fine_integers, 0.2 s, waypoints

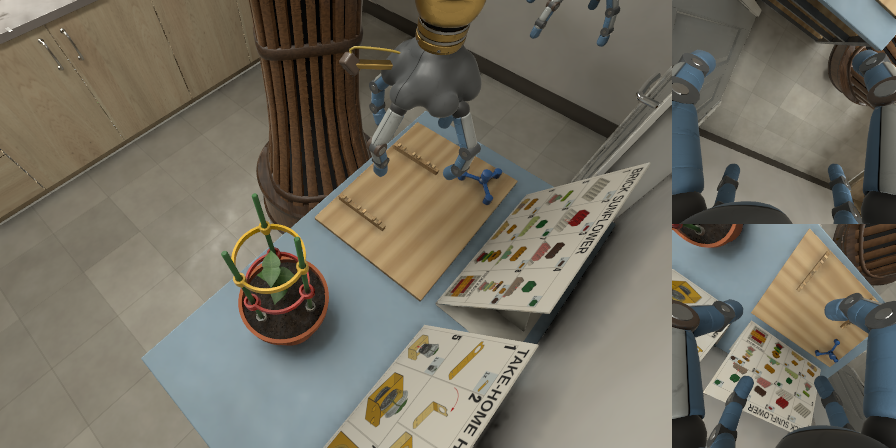R 734 55 392, 0 1 -100, -49 87 1, 132, tips 0 -76 179, 75 0 179, 0 75 179, -75 0 179. L 331 603 294, 0 -1 -100, 37 -93 1, 195, tips 0 110 179, 110 0 179, 0 -110 179, -110 0 179. Base. Camera 1127 -158 859, -50 10 -86, 21 98 0
73363,5495,39186,-7933,30383,88,13159,0,-7580,17874,7534,-17,17876,37,7539,17881,-7544,-46,17873,33093,60251,29430,30789,5859,-11,19540,0,10976,17882,10984,0,17878,-1,-10982,17880,-10983,0,17879,0,0,0

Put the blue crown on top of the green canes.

70181,12747,32568,-7149,30582,62,13203,0,-7600,17875,7550,-17,17877,38,7551,17881,-7582,-46,17874,33125,60193,29408,30788,5861,-5,19540,0,10976,17882,10985,0,17878,-1,-10981,17880,-10983,0,17879,28,-29,-2
